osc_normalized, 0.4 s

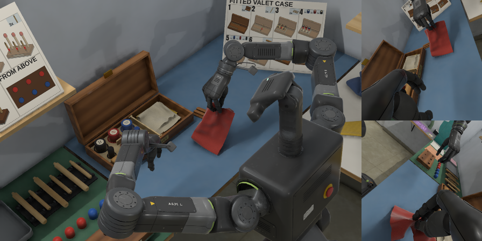R 448 -188 160, 0 0 -100, 0 100 0, 0, tips 15 38 126, 27 48 125, 5 50 126, -10 43 56, -22 42 51. L 431 157 182, 0 0 -100, -53 85 0, 43, tips 15 -18 124, 24 -76 125, 6 -76 125, -10 -40 66, -21 -40 59. Base. Camera -484 926 1496, 51 -51 -69, -73 -68 -5

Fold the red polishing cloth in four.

[0.005, -0.241, -0.219, 0.000, 0.000, 0.000, 1.00, 0.000, 0.000, 0.000, 0.000, 0.000, 0.000, 0.000, 0.000, 0.000, 0.000, 0.000, 0.000, 0.000, 0.000, 0.000, 0.001, -0.002, 0.000, 0.000, 0.000, 0.000, 0.10, 0.000, 0.000, 0.000, 0.000, 0.000, 0.000, 0.000, 0.000, 0.000, 0.000, 0.000, 0.000, 0.000, 0.000, 0.000, 0.000, 0.000, 0.000]
